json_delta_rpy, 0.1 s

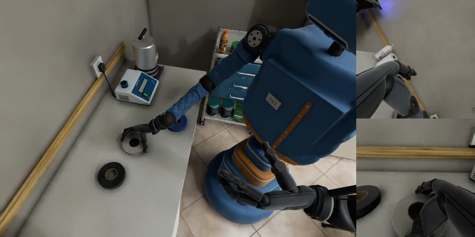R 645 -340 23, 57 21 -80, 47 -88 11, 96, tips 16 -19 119, 29 106 122, 6 114 120, -18 111 119. L 508 112 487, 1 -100 2, -99 -1 14, 96, tips 17 13 122, 29 -106 124, 6 -107 125, -18 -107 121. Camera 734 187 881, -33 -51 -79, -84 54 1

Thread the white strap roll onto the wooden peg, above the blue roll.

{"right": {"position": {"x": 0.2, "y": -0.2, "z": 1.2}, "grip": 0.99, "thumb": {"thumb_x": -0.1, "thumb_y": 3.1, "thumb_z": 0.8}, "index": {"index_x": -0.1, "index_y": -2.0, "index_z": 1.2}, "middle": {"middle_x": 0.0, "middle_y": -1.8, "middle_z": 1.1}}}
